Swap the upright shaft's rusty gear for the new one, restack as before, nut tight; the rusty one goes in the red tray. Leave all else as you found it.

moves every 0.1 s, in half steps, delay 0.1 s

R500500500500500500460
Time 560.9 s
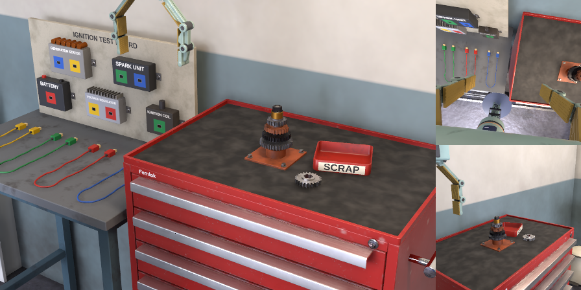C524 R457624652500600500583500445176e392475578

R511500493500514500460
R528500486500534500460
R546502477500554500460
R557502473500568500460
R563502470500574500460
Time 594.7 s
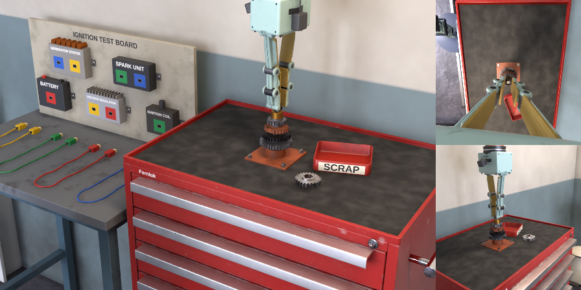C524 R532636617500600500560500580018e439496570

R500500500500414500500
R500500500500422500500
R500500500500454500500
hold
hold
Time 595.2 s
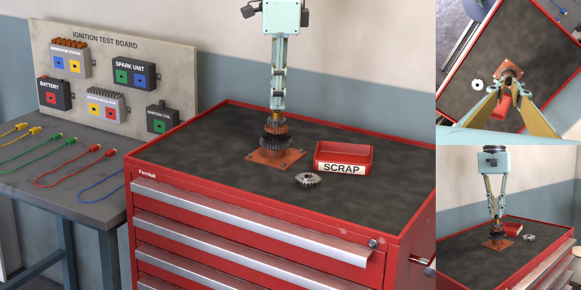C524 R532636617500600500505500600018e439496571

R500502500500500500511
hold
hold
hold
R500498500500502500500
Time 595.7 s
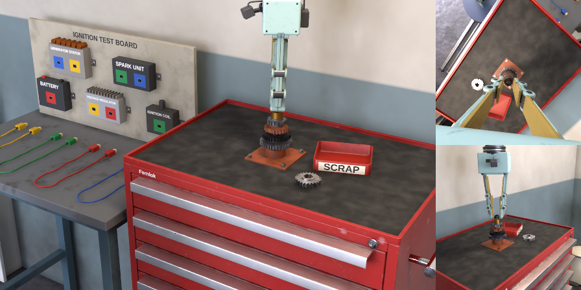C524 R532637617500600500505500600029e439496571

R500498500500526500500
R500500500500558500500
R500500500500580498500
R500500500500586498500
R498500500500586500500
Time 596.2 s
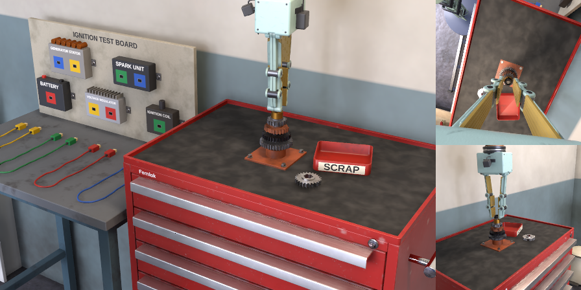C524 R532636617500600500553500585029e438496571

R500500500500588500500
R500500500500588500500
R500500500500586500500
R500500500500584500500
R500500500500586500500
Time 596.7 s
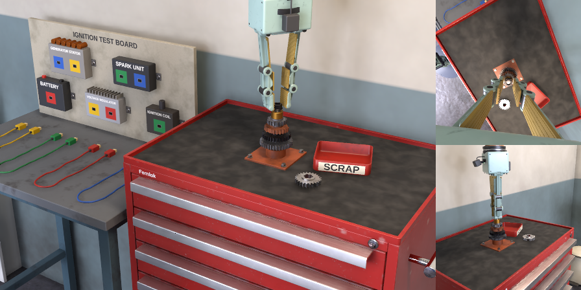C524 R532637617500600500595500531029e438496571

R500500500500586500500
R500500500500586500500
R500500500500586500500
R500498500500586500500
R500500500500586500500
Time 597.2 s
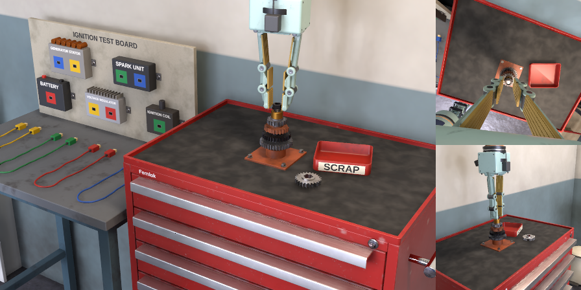C524 R532636617500600500589500455029e438496570

R500502500500586500500
R500500500500586500500
R500500500500586500500
R500500500500586500500
R500500500500586500500
